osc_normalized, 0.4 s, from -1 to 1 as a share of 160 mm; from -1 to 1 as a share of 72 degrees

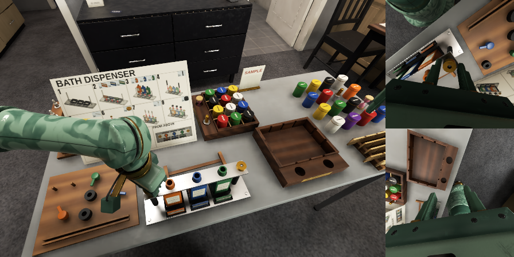R 416 -424 310, 1 1 -100, -71 -71 -1, 59. L 327 114 137, 0 -1 -100, 52 85 0, 35. Base. Head 0 51. Camera 153 0 590, 63 0 -78, 0 -100 0

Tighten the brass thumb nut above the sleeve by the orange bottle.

[0.000, 0.000, 0.000, 0.000, 0.000, 0.000, -0.07, 0.003, -0.001, 0.003, -0.002, 0.005, 0.624, 0.36, 0.000, 0.000, 0.000, 0.000, 0.000]
